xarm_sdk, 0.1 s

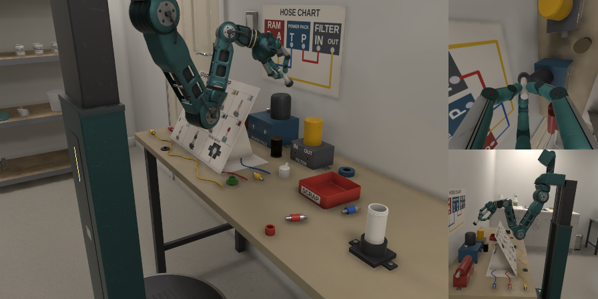R 539 19 291, 67 3 -75, -60 62 -51, 9, tips 0 -11 153, 13 7 152, -11 6 153. Base. Camera -357 -1031 527, 50 79 -36, 84 -54 -2
arm.set_servo_cartesian([539.2, 18.5, 290.8, -145.7, 25.5, -119.8])
arm.set_gripper_position(50)
arm.move_thumb(0.0, -11.0, 152.5)
arm.move_index(12.8, 7.4, 152.3)
arm.move_middle(-10.5, 6.1, 152.8)
base.move(0.0, 0.0, 0.0)

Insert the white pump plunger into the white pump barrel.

arm.set_servo_cartesian([539.0, 16.9, 290.4, -145.7, 25.6, -119.8])
arm.set_gripper_position(0)
arm.move_thumb(0.0, -1.8, 148.2)
arm.move_index(1.3, 0.7, 146.2)
arm.move_middle(1.9, -0.6, 145.5)
base.move(-2.2, 0.1, -4.9)
